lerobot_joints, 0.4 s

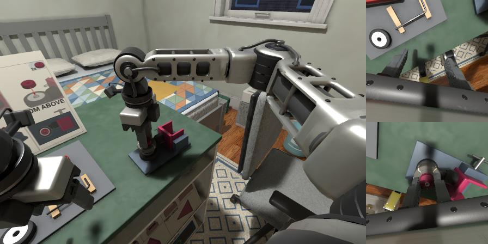R joints 95 38 -91 99 -86 91 -165, 454 -146 901, 0 0 -100, 72 -70 0, 27. L joints 124 27 -111 126 -78 65 67, 341 49 936, 18 -9 -98, -45 -89 0, 72. Torso joints 330. Base. Camera 113 -48 1218, 67 -44 -60, -55 -84 0
{"right_j1.pos": 94.6, "right_j2.pos": 37.6, "right_j3.pos": -91.4, "right_j4.pos": 98.5, "right_j5.pos": -86.0, "right_j6.pos": 90.9, "right_j7.pos": -164.8, "right_grip.pos": 24, "left_j1.pos": 124.2, "left_j2.pos": 27.2, "left_j3.pos": -111.1, "left_j4.pos": 126.1, "left_j5.pos": -78.5, "left_j6.pos": 64.8, "left_j7.pos": 66.7, "left_grip.pos": 65, "t1.pos": 330.3, "forward.pos": 0.0, "left.pos": 0.0, "turn_left.pos": 0.0}

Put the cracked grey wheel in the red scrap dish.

{"right_j1.pos": 95.2, "right_j2.pos": 37.6, "right_j3.pos": -91.0, "right_j4.pos": 98.4, "right_j5.pos": -85.5, "right_j6.pos": 91.5, "right_j7.pos": -164.9, "right_grip.pos": 0, "left_j1.pos": 124.2, "left_j2.pos": 27.2, "left_j3.pos": -111.1, "left_j4.pos": 126.1, "left_j5.pos": -78.5, "left_j6.pos": 64.8, "left_j7.pos": 66.7, "left_grip.pos": 65, "t1.pos": 330.3, "forward.pos": -0.2, "left.pos": 0.0, "turn_left.pos": 0.0}
